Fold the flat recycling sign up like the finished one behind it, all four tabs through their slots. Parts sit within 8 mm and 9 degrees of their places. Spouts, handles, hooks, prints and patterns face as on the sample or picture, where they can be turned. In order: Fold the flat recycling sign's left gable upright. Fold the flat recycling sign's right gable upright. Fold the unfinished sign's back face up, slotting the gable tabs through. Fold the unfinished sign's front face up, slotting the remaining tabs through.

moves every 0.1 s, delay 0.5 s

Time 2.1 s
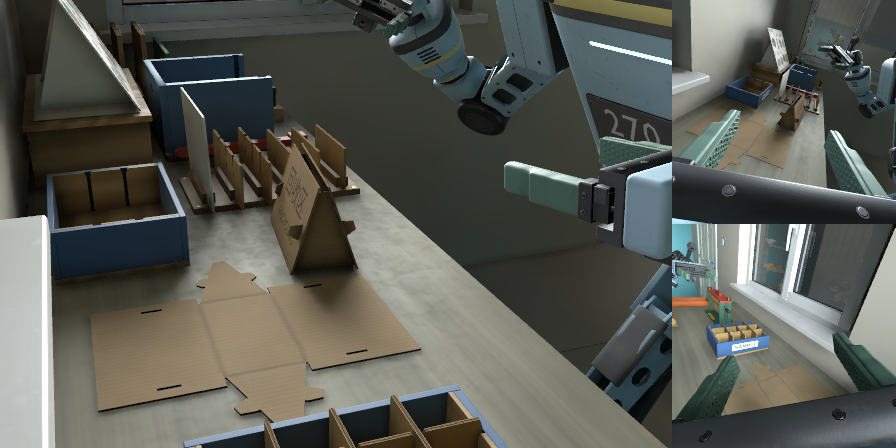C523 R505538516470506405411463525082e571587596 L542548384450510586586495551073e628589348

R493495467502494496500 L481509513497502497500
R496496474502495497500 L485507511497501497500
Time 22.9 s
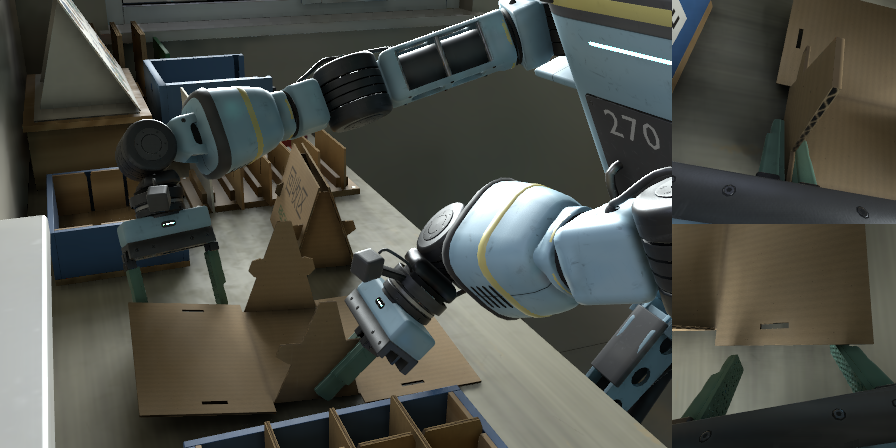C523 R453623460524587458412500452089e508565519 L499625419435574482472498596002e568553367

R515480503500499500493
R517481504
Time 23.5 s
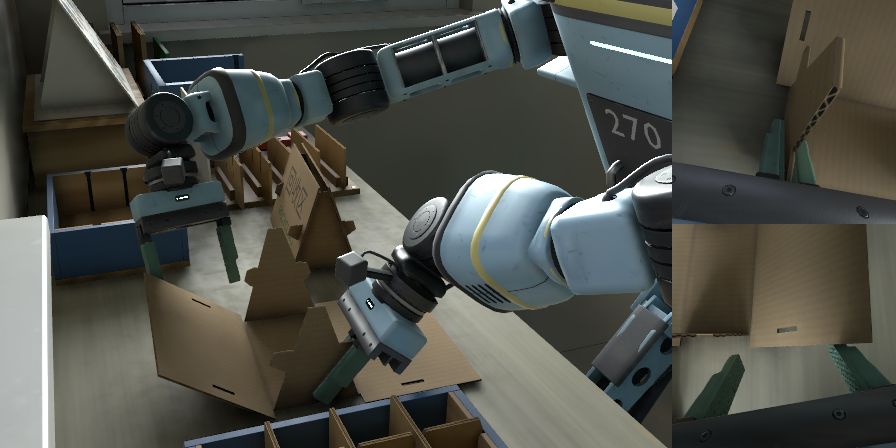C523 R459613462523588458412500452080e507565533 L498626419439577484472498596002e568553367

R510496497497511508492
R507497496496513509500
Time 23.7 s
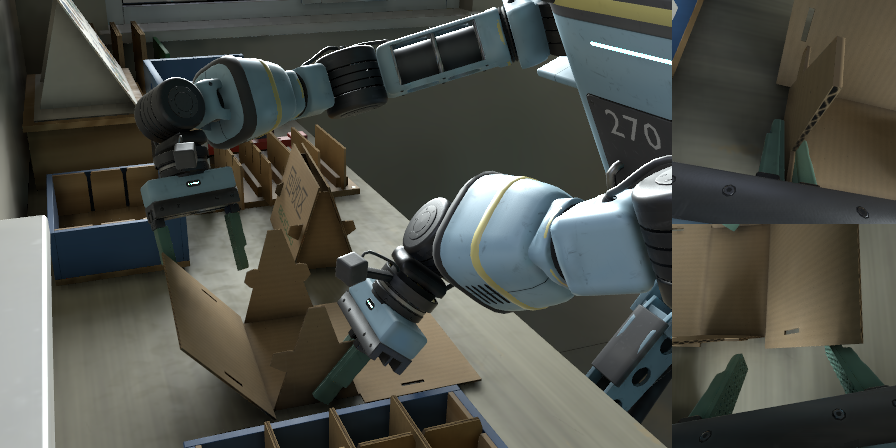C523 R463609463523588458412500452073e508565538 L498626419439577484472498596002e568553367

R505498496496511508489
R504498497497508505500
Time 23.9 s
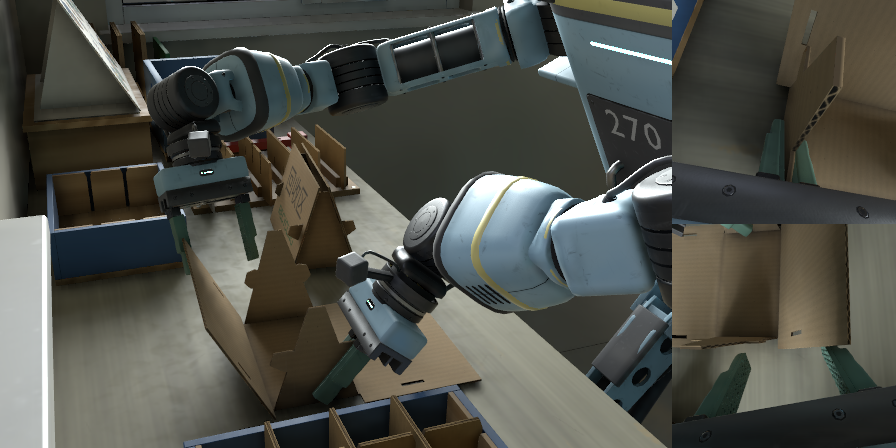C523 R467607464523588458412500452068e508566542 L498626419439577484472498596002e568553367

R505499498498504503494
R505503500
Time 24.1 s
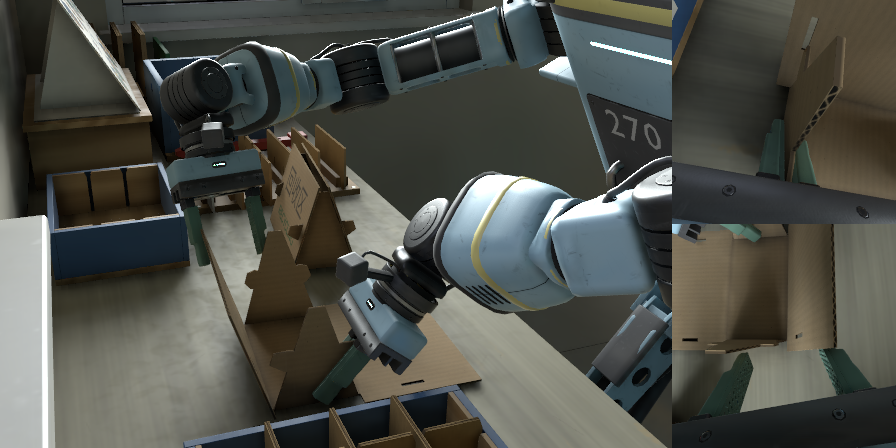C523 R470605464516588455410495457061e510567549 L498626419439577484472498596002e568553367

R504506500500500500500
R502505499
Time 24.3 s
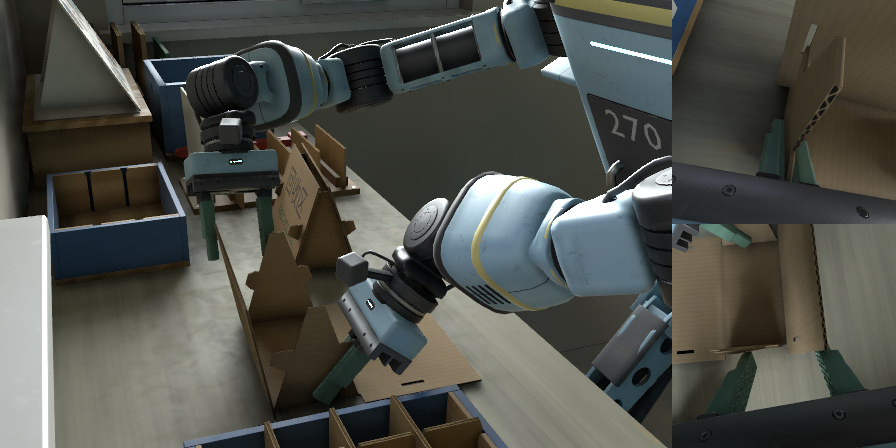C523 R472604463506587451407487466053e512568553 L498626419439577484472498596002e568553367

hold
hold
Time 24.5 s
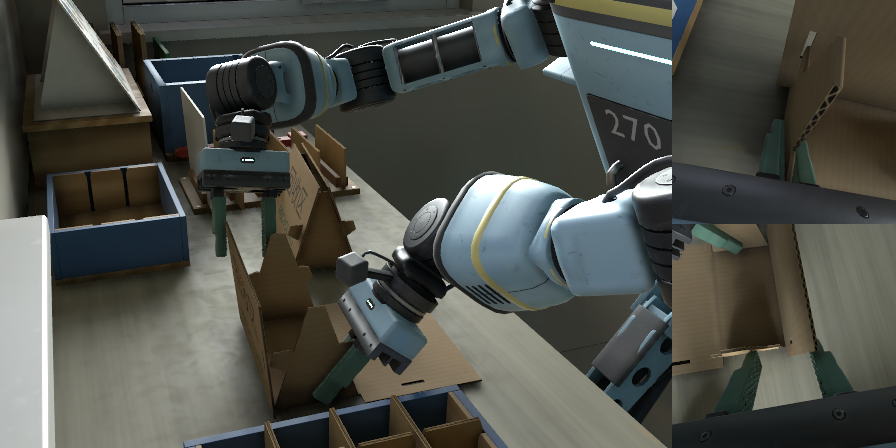C523 R473604463500586449406483472043e513568555 L498626419439577484472498596002e568553367

hold
R501502500500500500493
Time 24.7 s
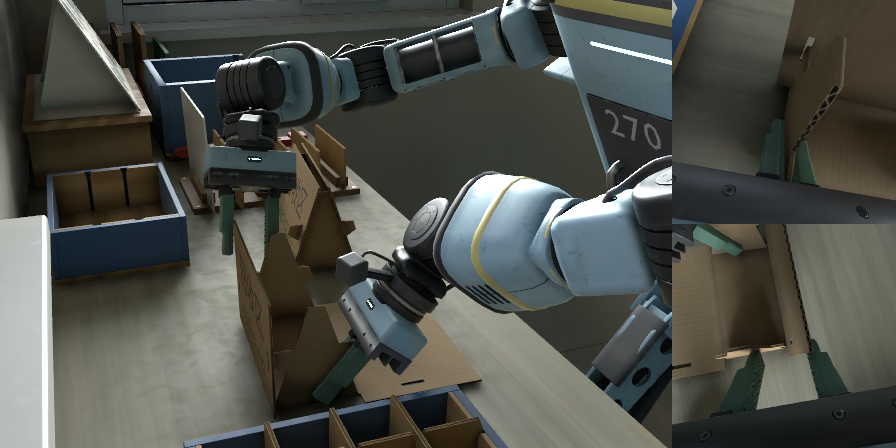C523 R474604463499586449406482473043e513569557 L498626419439577484472498596002e568553367

R503501501500500500487
R504501501
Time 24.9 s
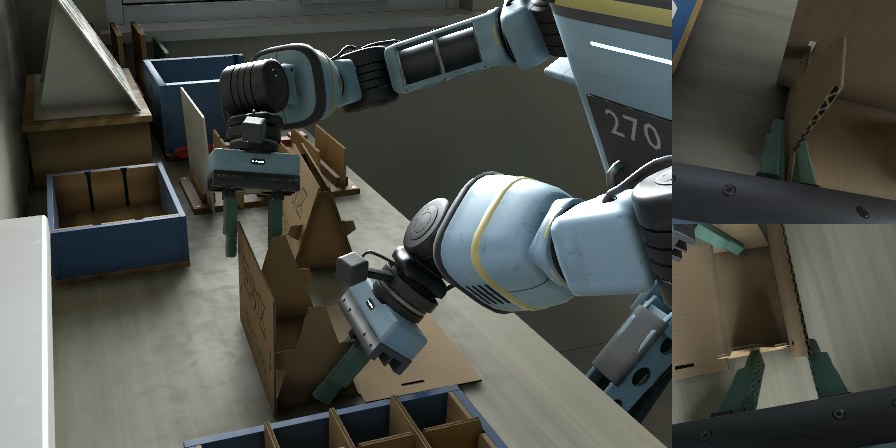C523 R475605463499586449405482473043e513569557 L498626419439577484472498596002e568553367

R504502501500500500493
R504502501499500503500
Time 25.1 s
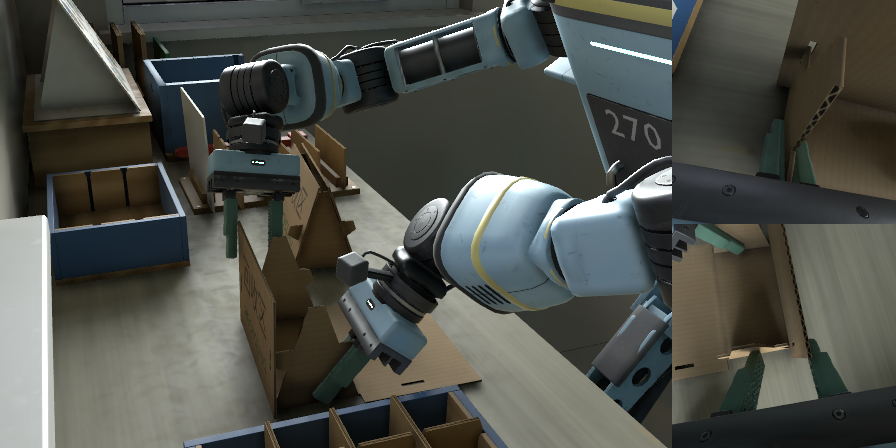C523 R475605463499586449406482472043e513569556 L498626419439577484472498596002e568553367

R503503501498500506500
R504503501498500508500
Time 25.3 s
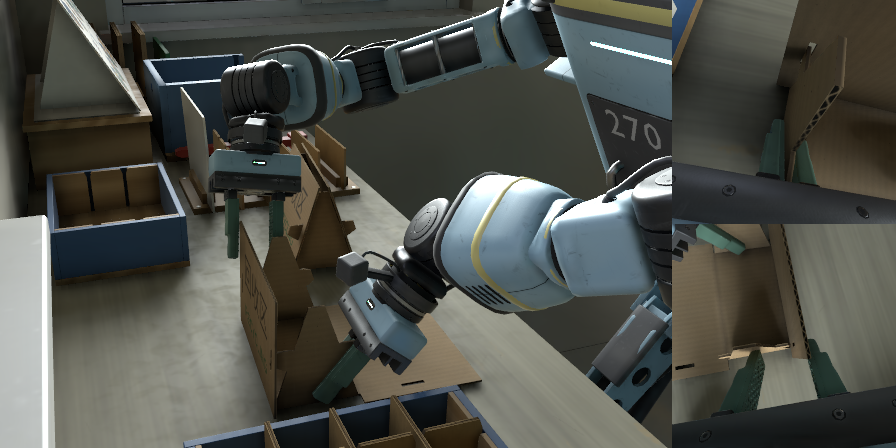C523 R476605463499586449406482472030e514569557 L498626419438577484473498596002e568553367

R504503502498500508488
R500502501498500505500
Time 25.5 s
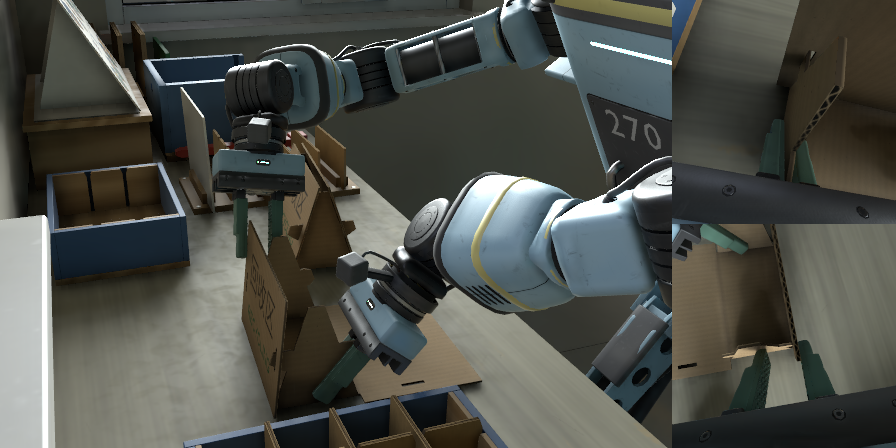C523 R477605464499586449406482472024e514569558 L498626419438577484473498596002e568553367

R497502500500500501488
R493501499501500498500 L500512498
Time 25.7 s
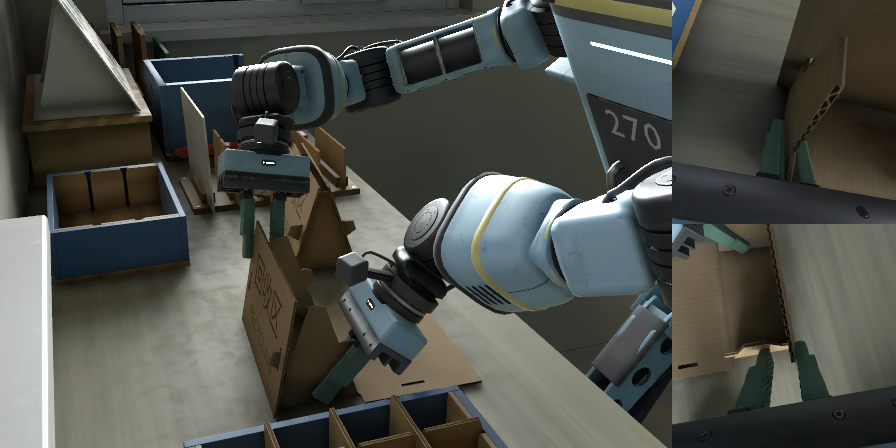C523 R478605464495585448406477473024e515570560 L498626419438577484473498596002e568553367

R491500498502499495500 L501508498
R492500499 L501504498
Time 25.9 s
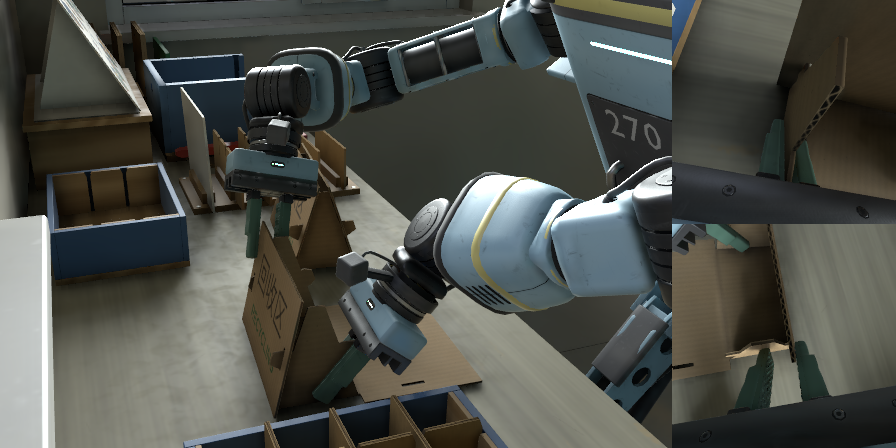C523 R479605464489584446408471473012e516570563 L498626420438577485474498597002e568553367

L501500498
hold
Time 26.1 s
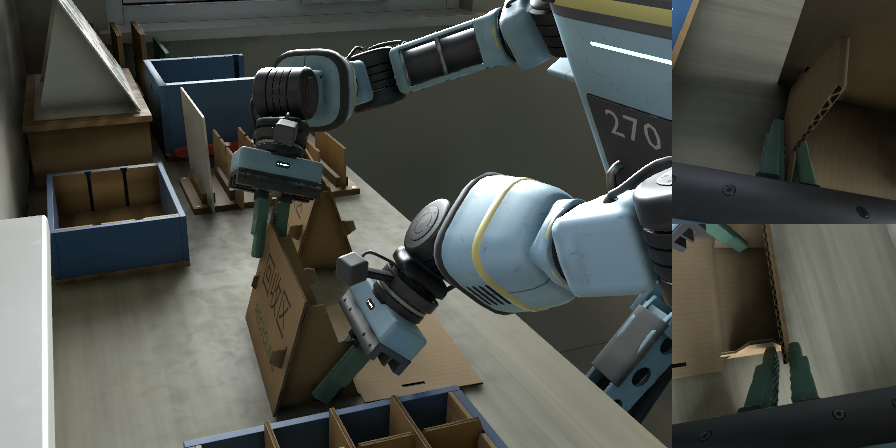C523 R478605464488583446408469474003e517570563 L498626420438577485474498597002e568553367

L501500498
hold
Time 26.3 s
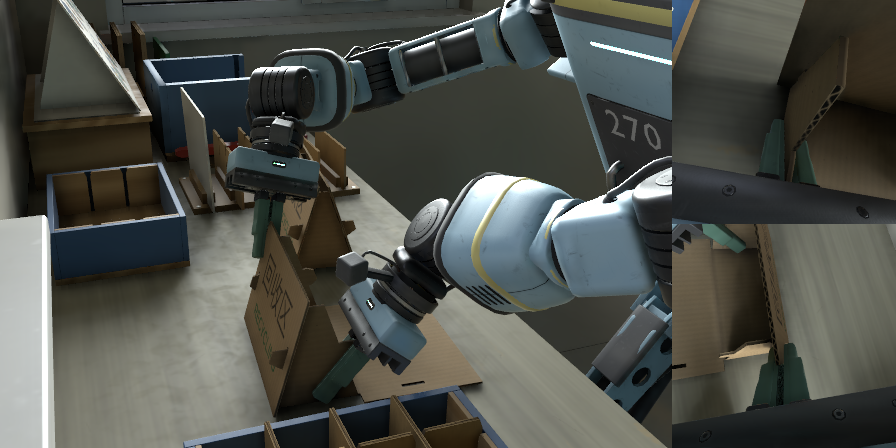C523 R477605464491584446408472473003e516570561 L498626420438577484473498596002e568553367

hold
L500499498499500500513
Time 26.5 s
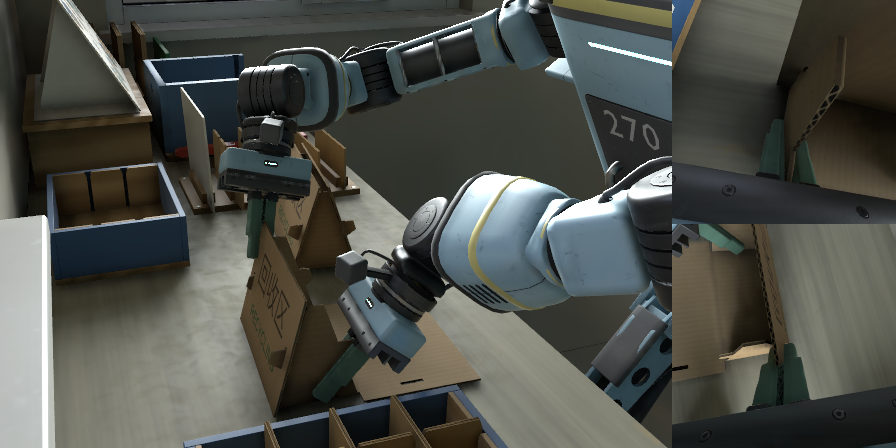C523 R476605464492584446407474473002e515570561 L498626420439577484472499596002e567553367

L501498499499500500527
L504494500499500500500
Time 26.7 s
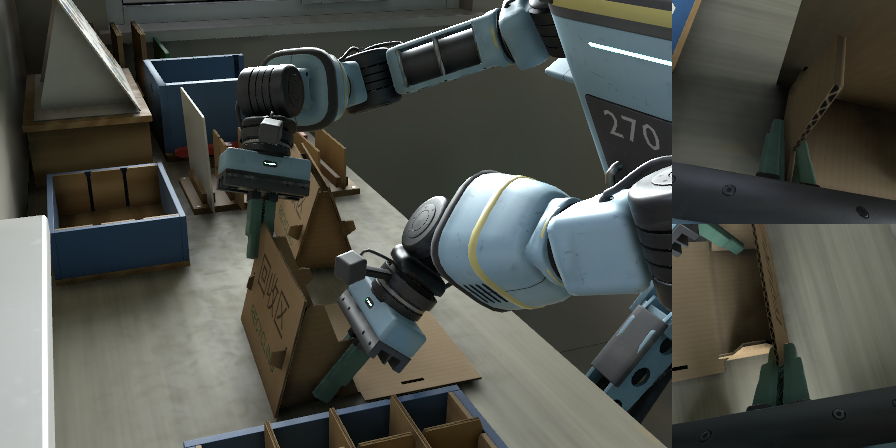C523 R476605463492584446407474473002e515570561 L498626420439578484472499596002e568553367

R500501500 L509489502499501500521
L514483504496507500500e502485494
L518481507494513500511e503480492
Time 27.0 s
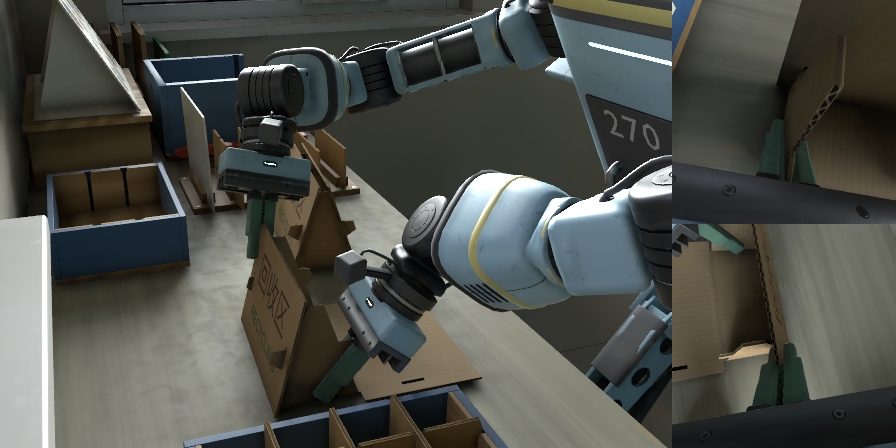C523 R476605463492584446407474473002e515570561 L498626420439578483472499596005e567552367

R499501500501500499500 L522481510492516500500e503478492
R498501499501500498500 L525482512492516500511e502483496
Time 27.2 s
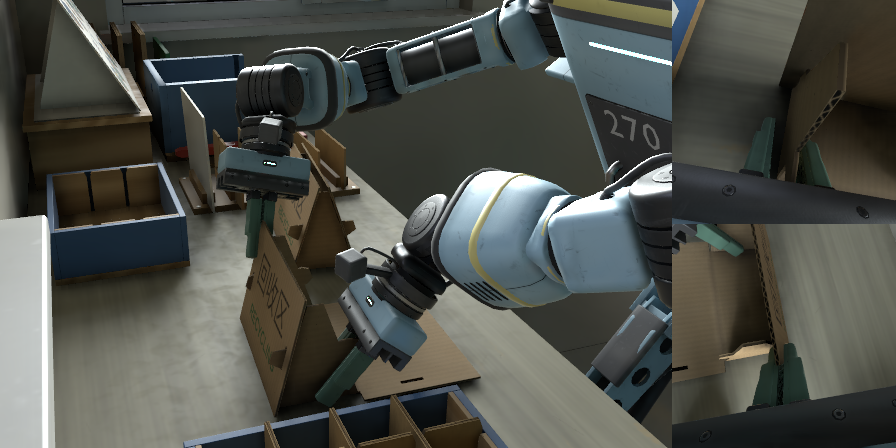C523 R476605464492584446408474473002e515570561 L499625419440578483472500596029e568552367

R497500498502499497500 L527483514492515500500e501484498
R496500498502498496500 L530487516492515500511e500485499
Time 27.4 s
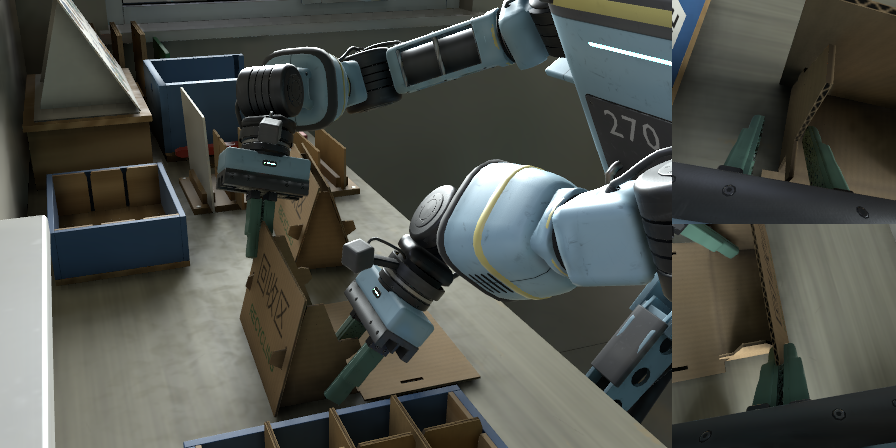C523 R476605464492584446407474473002e515570561 L502621420439577484477502597040e568549366

R495500498502498495500 L531490518492515500500e498488502
R495499498503499495500 L532493520492515500511e495490507
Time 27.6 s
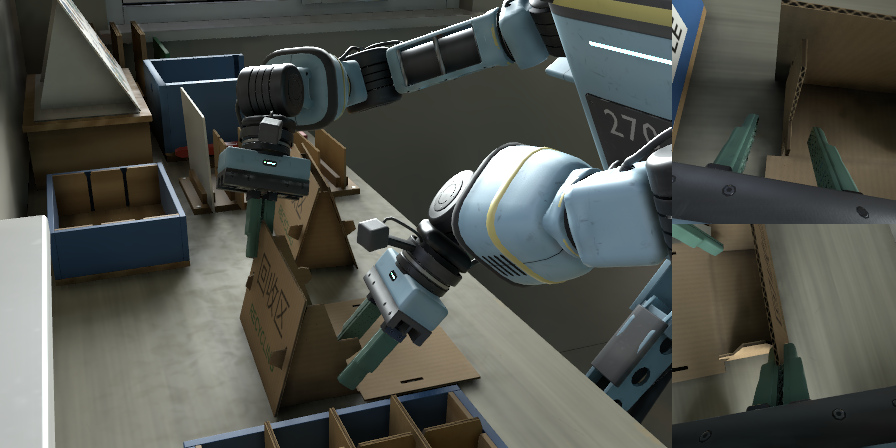C523 R476605464492584446407474473002e515570561 L507617422437576487488508599051e569544364

R495500498503499495500 L531499521492515500500e492494512
R495500498502499495500 L530505522492515500511e490499514
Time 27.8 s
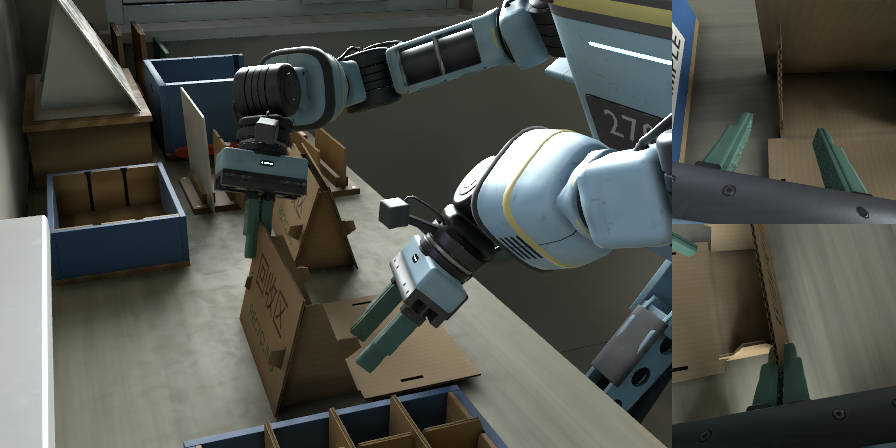C523 R475605463494585447407476472002e515570559 L513613425435576490500514599062e569541363

R495500498502499495500 L524513519493515499500e491504514
R496500498502498496500 L517520515492515499511
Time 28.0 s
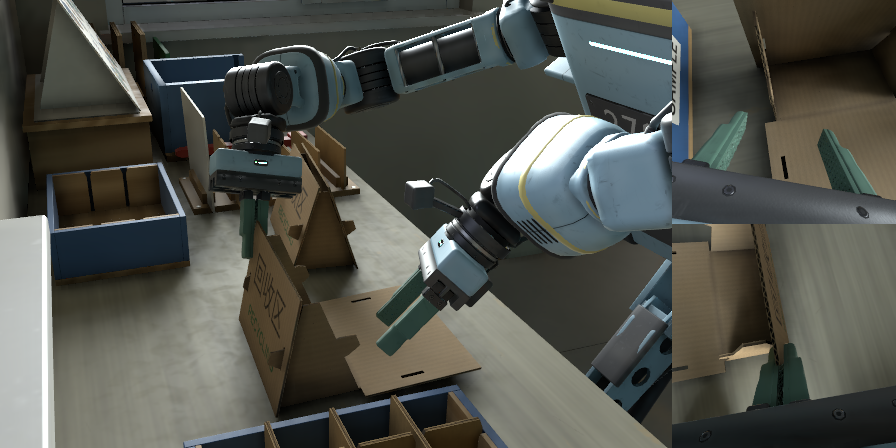C523 R474605463499585448407480470002e514569557 L519610429434575493511520597073e569538363

R497500498502498497500 L507521510492515500500
R497500499501499497500 L500518505493514500500
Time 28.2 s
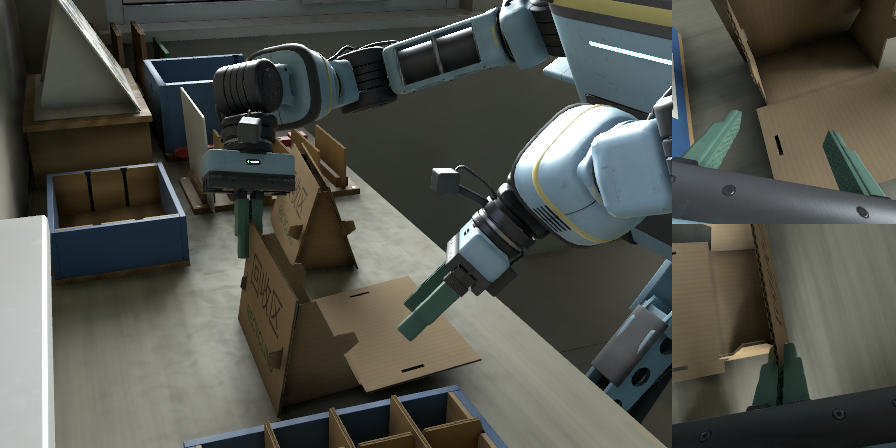C523 R473605463502586449406485469002e512569554 L526610434433574496522525594084e567536366

R498500499501500498500 L499511501496509499500
hold
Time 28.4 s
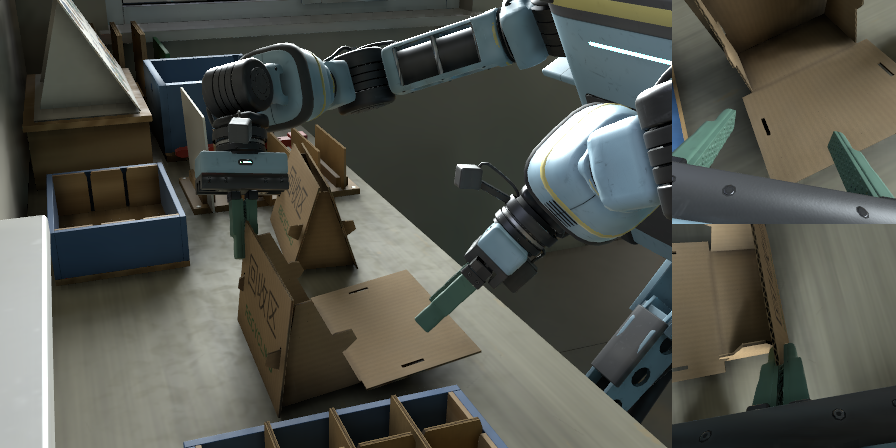C523 R472605462506587451406489469002e512568552 L532612438433574499533530589095e565537369

hold
L500500500500500500500
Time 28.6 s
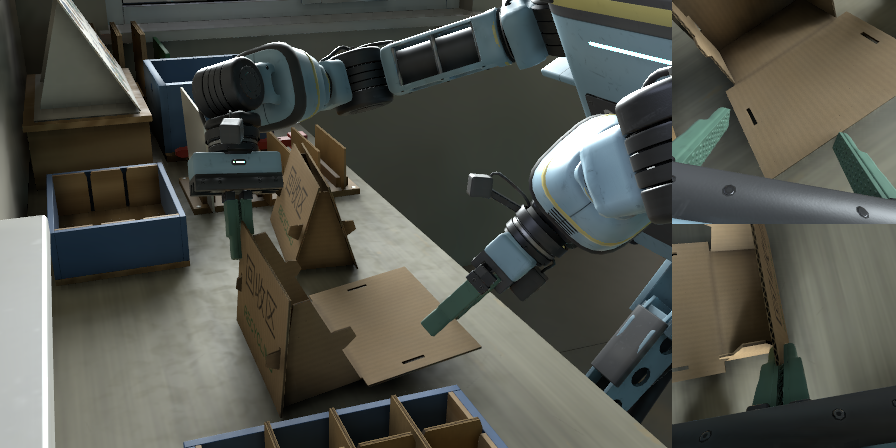C523 R471605462509587451406491467002e511568550 L534617440433574502543536583106e564539371

L499500500
L495500500
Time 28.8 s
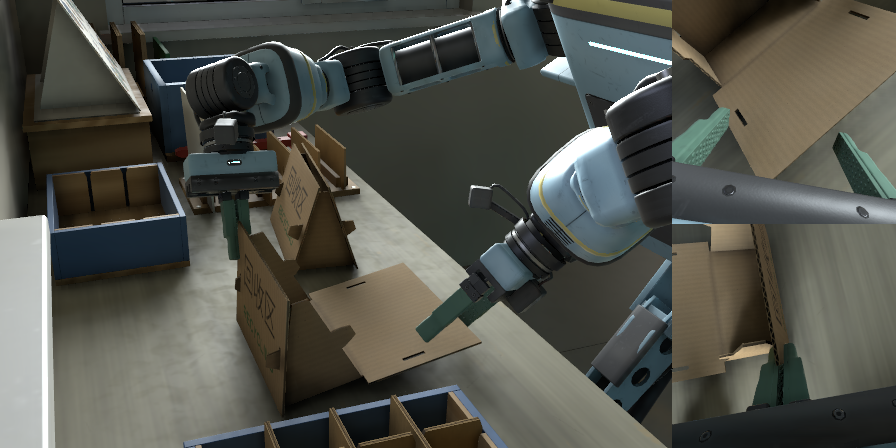C523 R471605462511587452406493467002e510568549 L534619441434575505549538578106e563539372

L490499499500499500500
R501500501500500501500 L489500499e499496502
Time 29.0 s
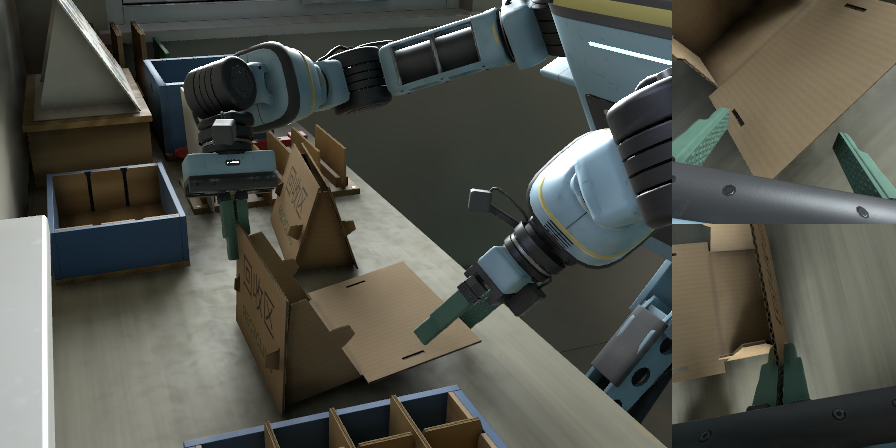C523 R471604462510587452406493467002e510568549 L534619441434575505549538578106e563539371

R502501501499500503500 L491500500e498494504
R503501502499500505500 L494497500499501500500e499495503
R505502502498500507500 L496495501499503500500e500493501
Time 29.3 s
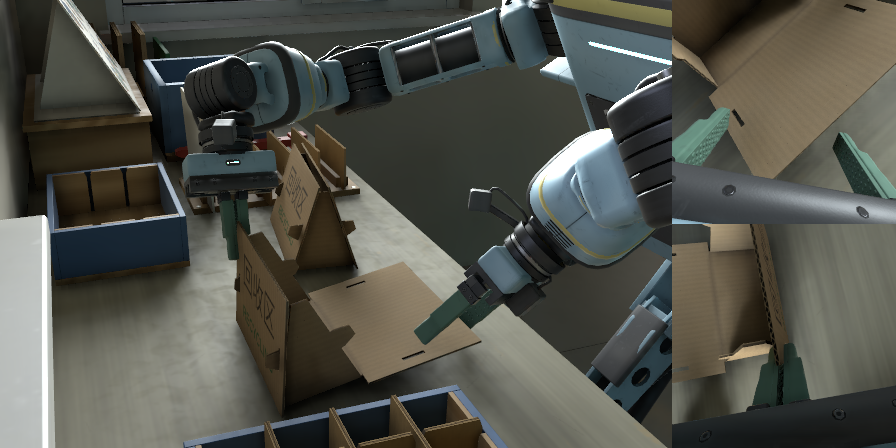C523 R471604462510587452406493467002e510568549 L533619441434575505550538578106e563539371

R507503503498500508500e505500517 L494493504498504500500e499491502
R507505503498500508500 L491490508498506500500e498487505
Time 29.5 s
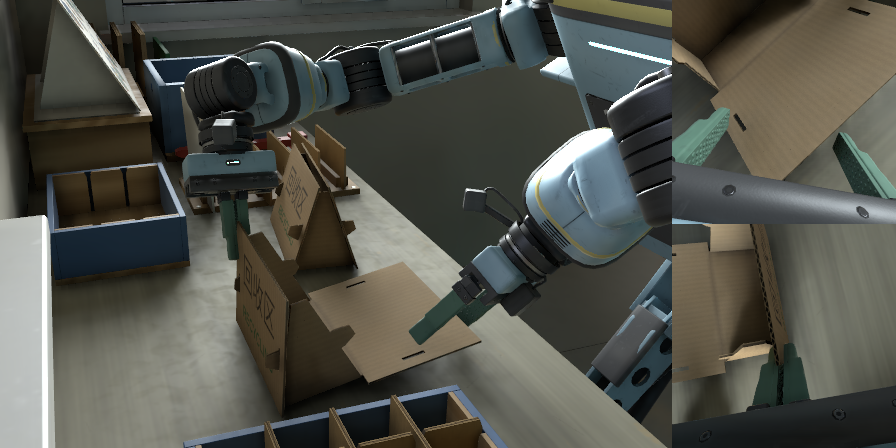C523 R471604462510587452406493467002e511568549 L531619440434575504549538578106e563538372

R506506502499500507500 L489486507497508499500e500482503
R505507501499500505500 L488481504496510499500e503474500
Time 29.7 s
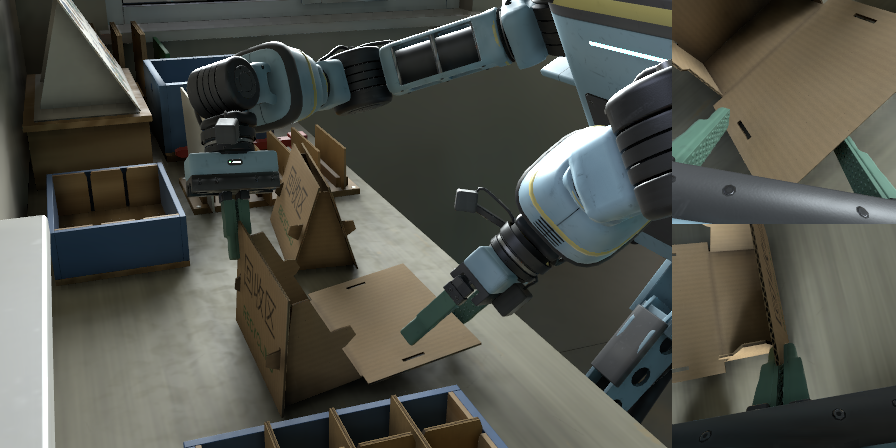C523 R471605462508587451406490467002e511568551 L529619440434575504549539578106e563537372

L485478502495512499500e504469500
L483476502494514498500e506464503
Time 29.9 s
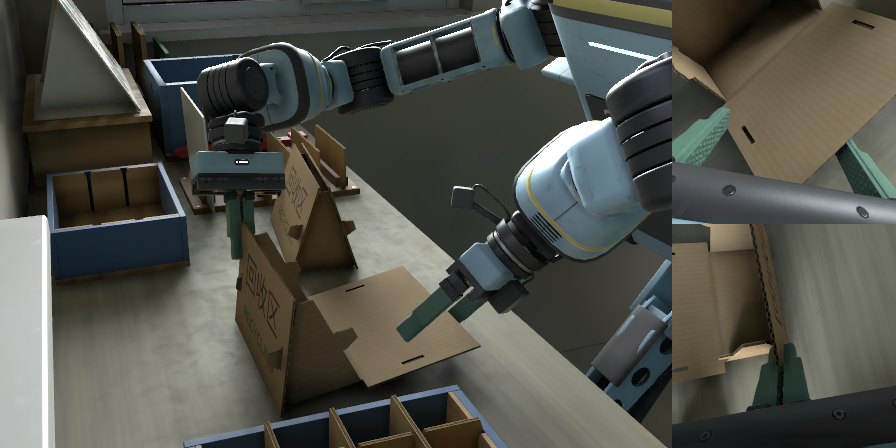C523 R472605462503586449407484468002e513569555 L528618440434575505551539576106e563535373

R501506500 L481477502494515498500e507466504
L478476501494515498500e508464506
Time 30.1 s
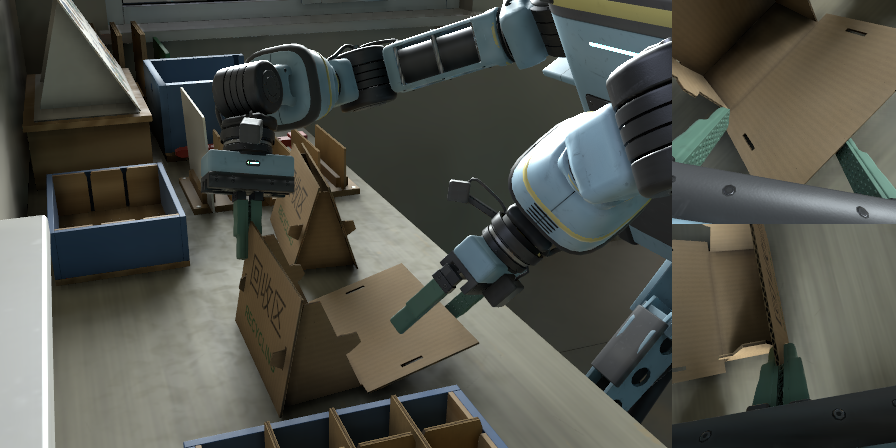C523 R474605463497585447408477468002e514569558 L526616442435576507555541573106e563531373

L477479500494515497500e508465509
L476480499495515497500e507472510
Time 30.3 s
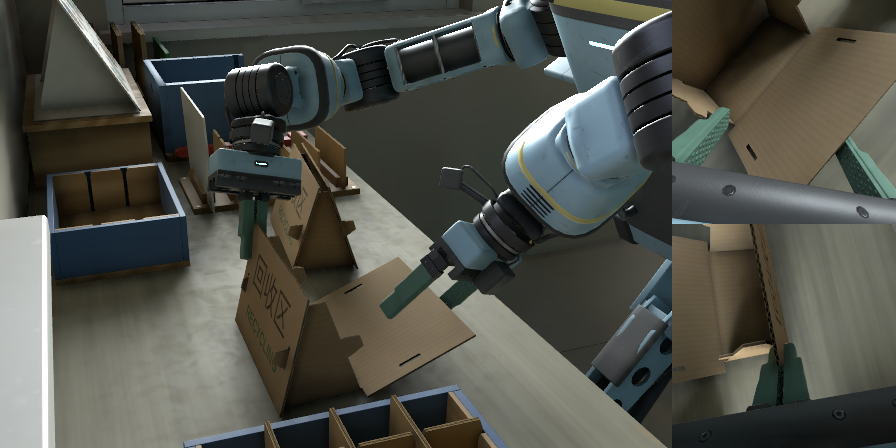C523 R474605463494584446409473469002e515569559 L524611443436576510561543566106e564524374

L476485495497512495500e506484503
L477489490499509492500e505494496
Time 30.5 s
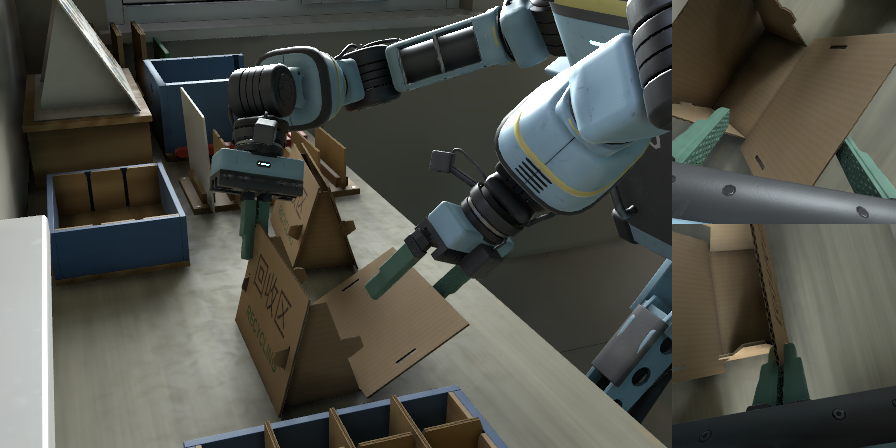C523 R474605463494584446409473469002e514569560 L520606443439578513569544557106e565516374

L476494488502505489500e501509490
L475498489504502487500e496525487
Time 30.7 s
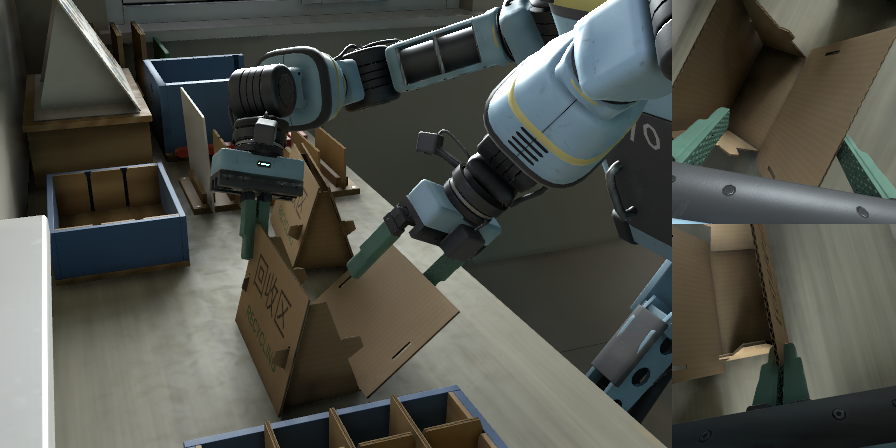C523 R475605463494584446409473469002e515569560 L515601444442580516576545547106e567509377

L475502490505501486500
L476505491506501485500
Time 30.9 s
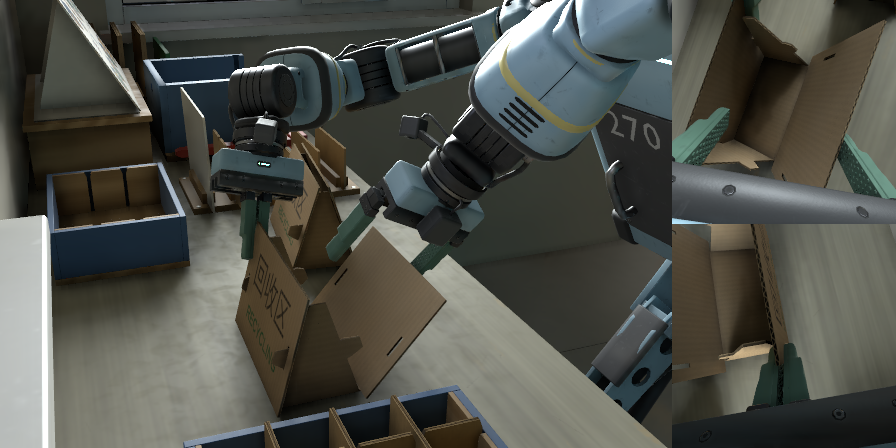C523 R475605463494584446409473469002e515569560 L510597443446582520582545536106e568505378

L481508493506500484491
R500505500 L489513496506500484500
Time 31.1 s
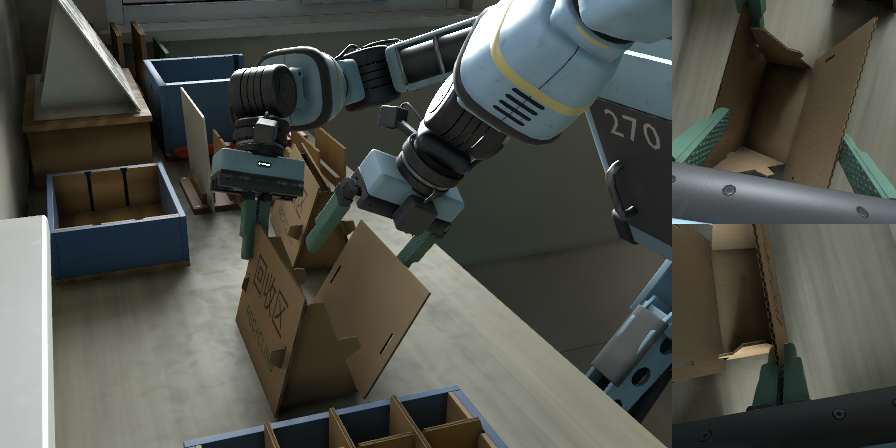C523 R475605463494584446409473469002e515569560 L505595441453586523586539532106e568506376

R500504500 L494512498505500488471
R500503500 L497506499502500494500
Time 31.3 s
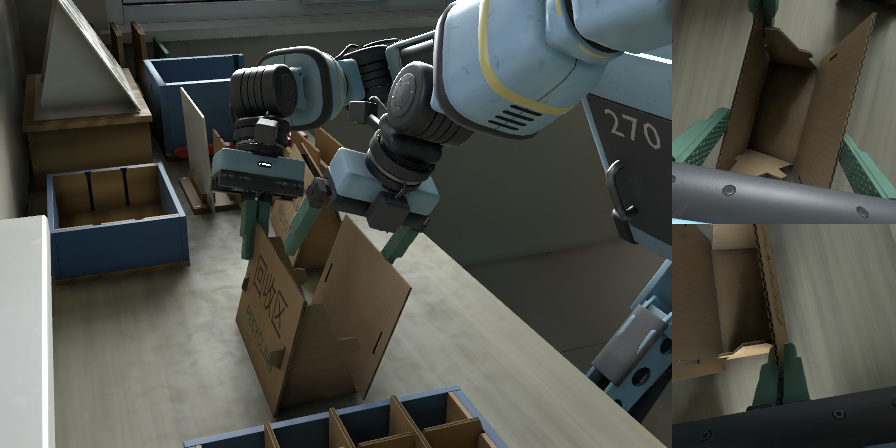C523 R475605463494584446409473469002e515569560 L500595439463589526590528533106e567513373

R502502501501499499510 L499501500500500499476
R504502501
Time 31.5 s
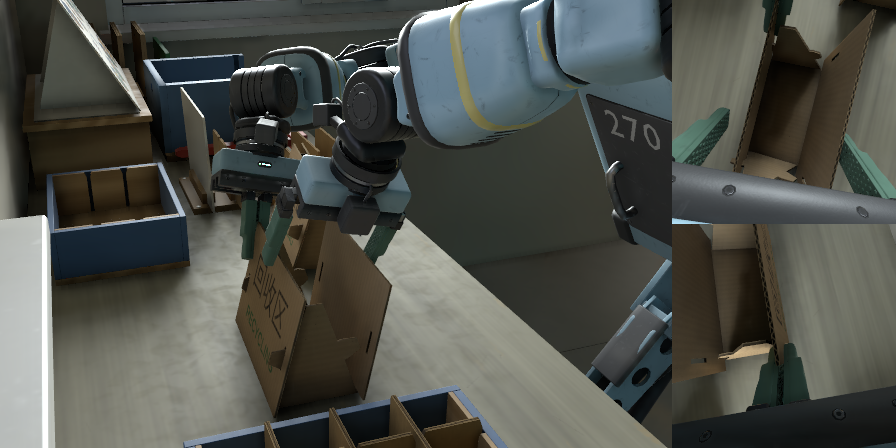C523 R475605463494584446409473469002e515569560 L495596437473592530593516533106e564521374

R504500502 L500500500500500500489
R501498503
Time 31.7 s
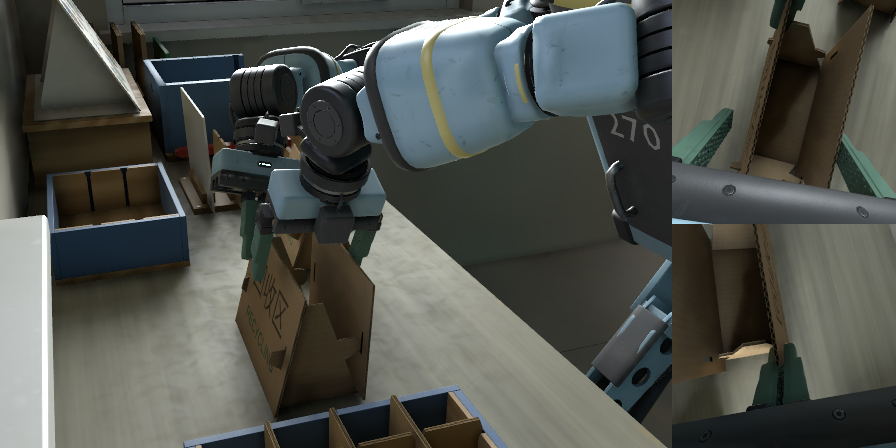C523 R475605463494584446409473469002e514569559 L494599437484593534594503534091e562527375

R498494506 L500501500500500500490
R496491510
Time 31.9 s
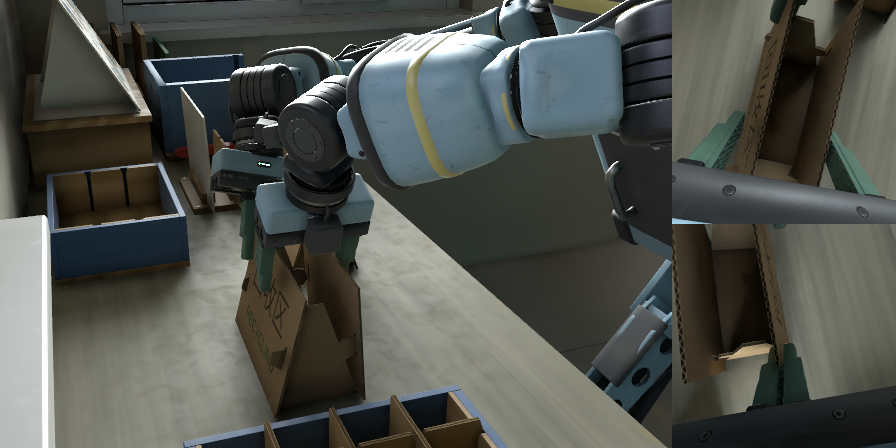C523 R474605463494584446409474469002e514569560 L493600436488593535594500534071e562527376

R496488512 L500500500500500500490
R496488513 L500500500500500500490
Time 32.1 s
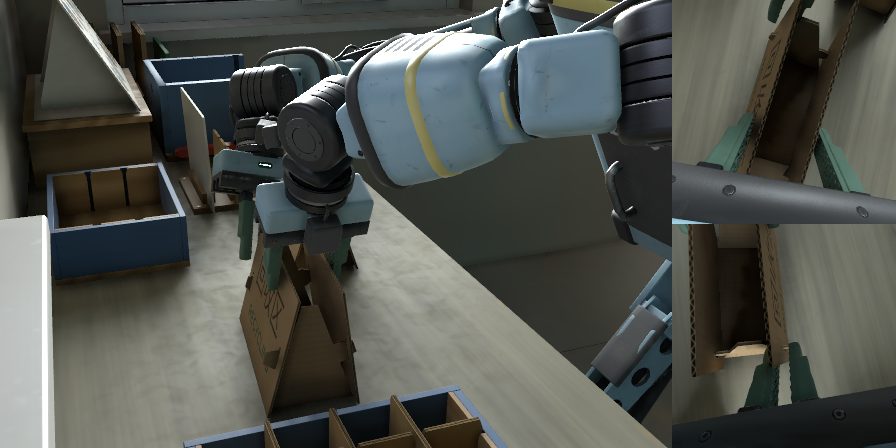C523 R476606463495584446409474468012e515569560 L493600437487593535594500533054e562527375

R495488512 L500500500500500500490
R496490510 L500501500500500500490
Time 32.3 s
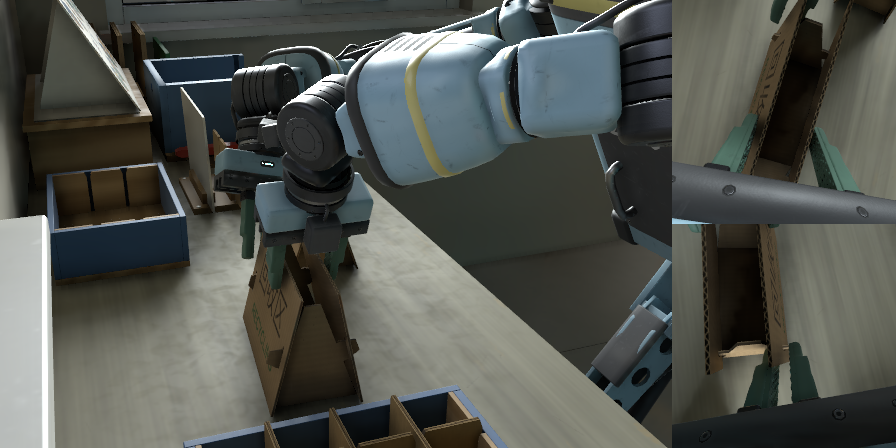C523 R476605464495584447409474468012e515569561 L493600437487593536594500533046e562527376

R497493508 L500500500500500500490
L500500500500500500490
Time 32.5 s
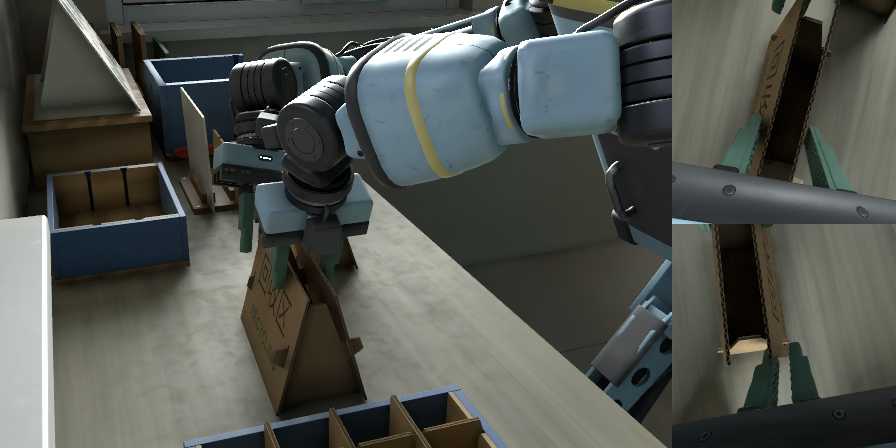C523 R475603467495584447409474468013e515567562 L493600437487593536594500534038e562527375

R500499500
hold
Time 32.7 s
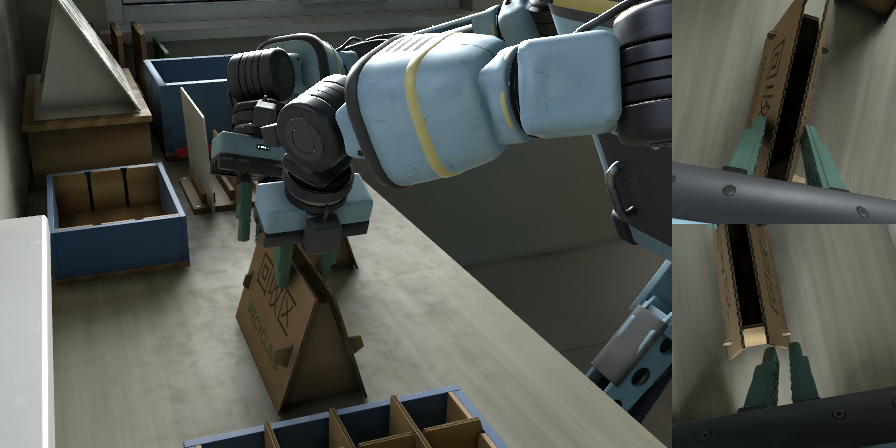C523 R474600469495584447409474468012e515566564 L493600437487593536594500534030e562527375

hold
R501497503500500499508 L500500500500500500523
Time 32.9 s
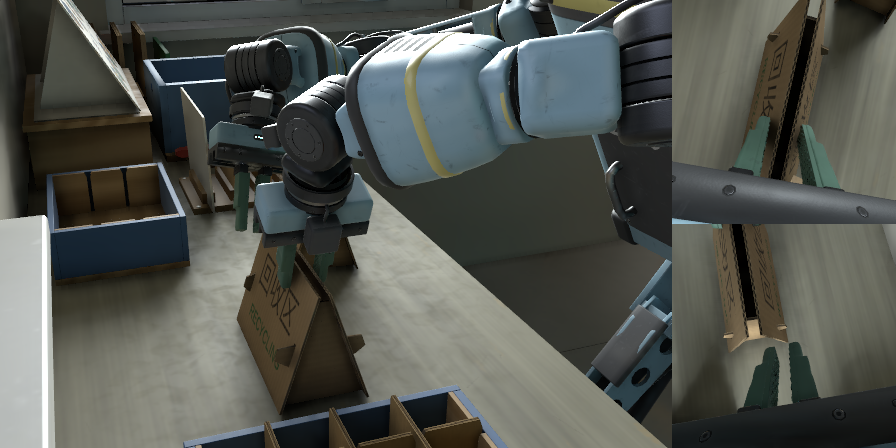C523 R473598471495584447409474468012e516565565 L493600437487593536594500534029e562527375

R502493507501500499516 L500499500500500500540
R502489510501500499500 L501494499500500500536
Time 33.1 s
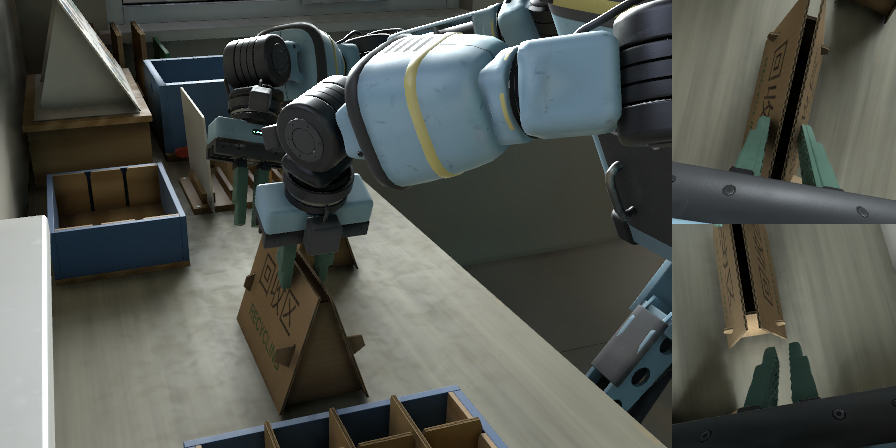C523 R473597472495584447409474468012e515565565 L493600437487593536594500534029e562527375

R503487512501500498508 L502487497500499500526
R503486513 L504477494500494500500
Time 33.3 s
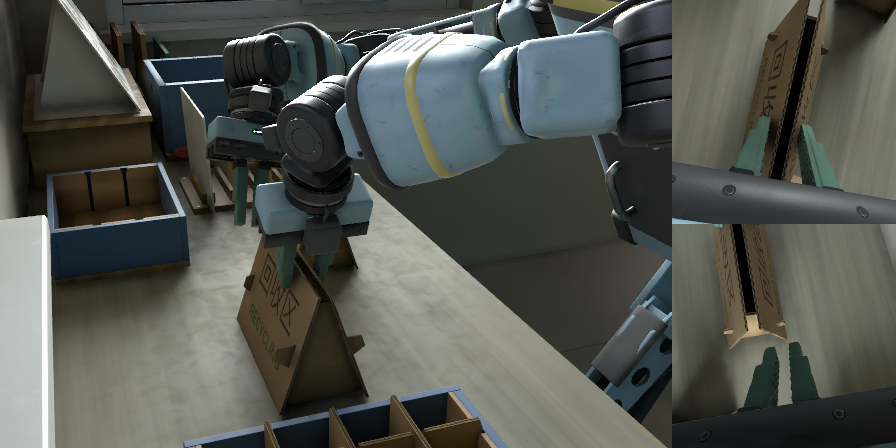C523 R473597472495584447409474468012e515565565 L493600436487593536594500534029e562527375

R503485514501500498508 L508469491500489501504
R504484514 L514467489501487501500
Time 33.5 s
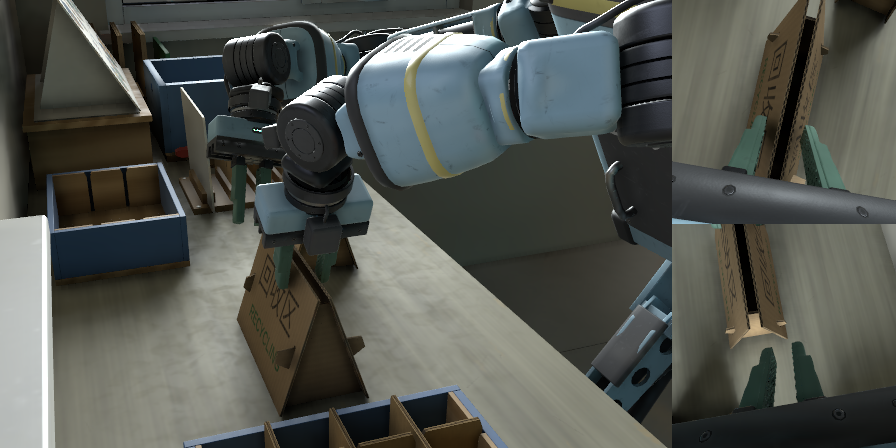C523 R473596473496585447409475468028e516564566 L493600436487593535594500534050e562527375

R504484513500500498508 L521469486501486500505e522468482
R503486513500500498500 L526473485501486500500e527465482
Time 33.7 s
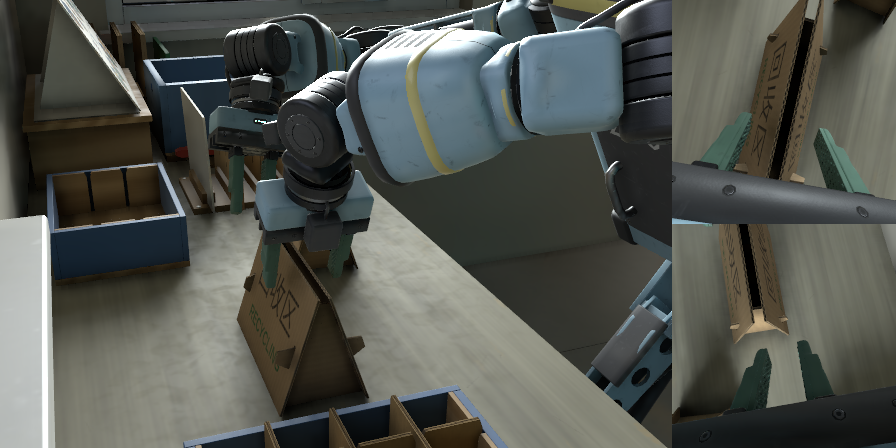C523 R474593476497585448408477468036e516563568 L494597436487593535594500534076e563526375

R502487512501500498508 L529477485500487500504e528470482
R502490510501500498500 L526485487500487500500e525476486
